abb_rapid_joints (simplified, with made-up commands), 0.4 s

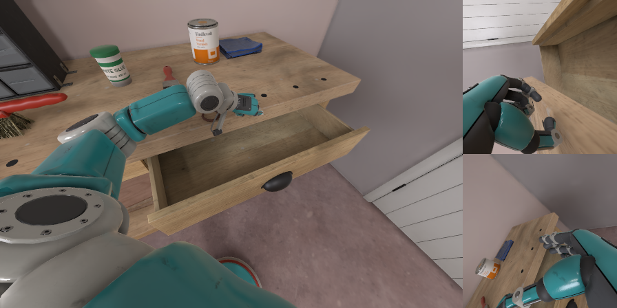R joints 34 68 12 128 -90 53 -65, 333 -159 1202, 29 95 7, 91 -26 -31, 63, tips 10 -8 81, 14 69 82, 3 70 83, -8 70 80, -19 69 68. L joints 51 61 -42 110 61 -49 -33, 425 183 979, 60 20 -78, -44 89 -10, 12, tips 11 -15 72, 11 -47 73, 4 -28 49, -7 -27 44, -14 -26 39. Torso joints 363. Camera 103 40 1247, 53 33 -79, 53 -85 0
T_ROB_R: MoveAbsJ [33.9,67.8,11.8,127.9,-89.5,53.3,-65.4], v10, fine, tool0;
T_ROB_R: g_MoveTo 63.4;
T_ROB_R: Set_thumb [9.8,-7.6,81.3];
T_ROB_R: Set_index [13.9,69.4,82.1];
T_ROB_R: Set_middle [2.6,69.8,82.7];
T_ROB_R: Set_ring [-8.3,70.1,80.3];
T_ROB_R: Set_little [-18.6,68.6,67.6];
T_ROB_L: MoveAbsJ [50.7,60.9,-42.1,110.1,60.6,-48.7,-33.2], v10, fine, tool0;
T_ROB_L: g_MoveTo 12.5;
T_ROB_L: Set_thumb [10.6,-15.0,72.0];
T_ROB_L: Set_index [11.0,-46.6,72.5];
T_ROB_L: Set_middle [3.6,-28.3,48.8];
T_ROB_L: Set_ring [-6.7,-27.0,43.7];
T_ROB_L: Set_little [-14.4,-25.9,39.2];
Set_torso [363.1];

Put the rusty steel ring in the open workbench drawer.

T_ROB_R: MoveAbsJ [34.0,67.9,11.6,127.8,-89.6,53.3,-65.4], v10, fine, tool0;
T_ROB_L: MoveAbsJ [48.7,75.5,-35.7,103.8,87.9,-56.0,-30.6], v300, fine, tool0;
T_ROB_L: g_MoveTo 12.1;
T_ROB_L: Set_thumb [10.5,-15.0,72.0];
T_ROB_L: Set_index [10.9,-46.4,72.6];
T_ROB_L: Set_ring [-6.7,-27.1,43.7];
T_ROB_L: Set_little [-14.3,-25.9,39.2];
